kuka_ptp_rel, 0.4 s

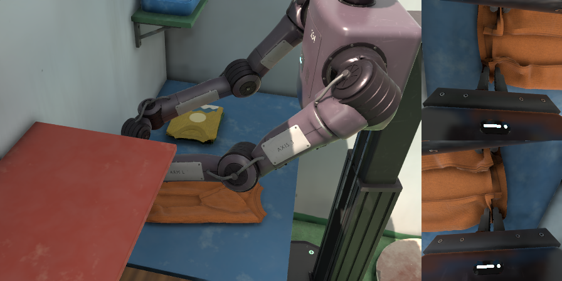R joints 37 -4 -21 42 -38 -74 -33, 570 -53 18, 0 1 -100, 100 0 0, 6. L joints 42 -2 -28 36 -49 -67 -20, 572 59 17, 1 0 -100, -100 -1 -1, 10. Torso joints 814. Base. Camera 364 901 987, -1 -77 -64, -100 -1 2

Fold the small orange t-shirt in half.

R: PTP_REL {A1 -0.06, A2 -0.03, A3 -0.55, A4 0.24, A5 0.23, A6 -0.25, A7 0.22}
R: GRIP(5.0)
L: PTP_REL {A1 -0.11, A2 0.02, A3 0.11, A4 0.22, A5 -0.28, A6 -0.16, A7 0.24}
L: GRIP(5.0)
